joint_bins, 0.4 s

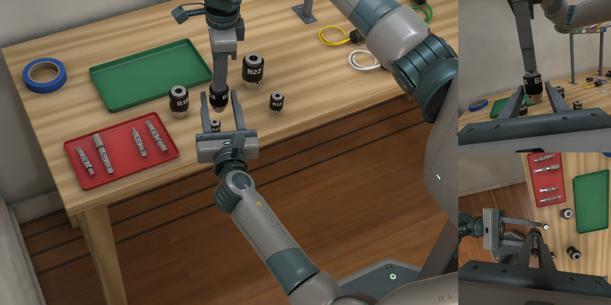R joints -32 100 52 121 -72 102 -120, 414 -476 257, 0 0 -100, -34 -94 0, 16. L joints 58 -16 -76 73 -54 29 -70, 412 -483 195, -32 -95 1, -95 33 0, 56. Torso joints 688. Camera 870 407 1242, -30 -55 -78, -89 45 3

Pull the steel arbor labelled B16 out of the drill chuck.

127 127 127 129 126 126 128 0 128 128 128 128 128 128 128 112 128
